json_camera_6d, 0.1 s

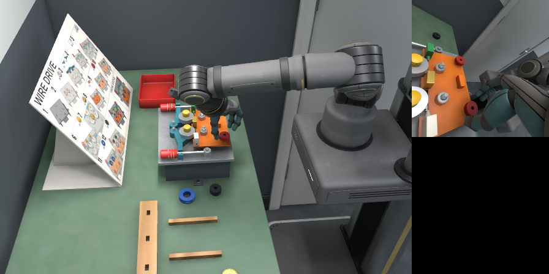R 45 -16 1002, 0 75 66, 72 -46 52, 40, tips 13 13 104, 20 65 105, 5 66 105. Base. Camera 1583, 0 -76 -66
{"arm": {"position": [0.045, -0.016, 1.002], "rotation": [-0.692, -0.479, 0.540, 0.722, -0.459, 0.518], "gripper": 0.040, "thumb": [0.013, 0.013, 0.104], "index": [0.020, 0.065, 0.105], "middle": [0.005, 0.066, 0.105]}, "base": [0.000, 0.000, 0.000]}

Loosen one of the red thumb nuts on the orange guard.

{"arm": {"position": [0.045, -0.004, 1.010], "rotation": [-0.602, -0.519, 0.607, 0.799, -0.397, 0.452], "gripper": 0.040, "thumb": [0.012, 0.013, 0.104], "index": [0.020, 0.065, 0.105], "middle": [0.005, 0.065, 0.105]}, "base": [0.000, 0.000, 0.000]}
